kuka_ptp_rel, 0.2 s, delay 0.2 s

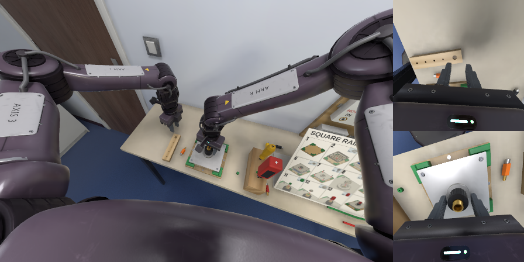R joints 114 -1 -133 100 -44 17 -152, 428 3 72, 0 0 -100, 34 94 0, 52. L joints 101 36 -115 92 -71 8 34, 513 189 99, 0 0 -100, 93 -37 0, 30. Torso joints 783. Base. Camera 129 13 635, 58 9 -81, 16 -99 0

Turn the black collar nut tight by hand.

R: GRIP(46.1)
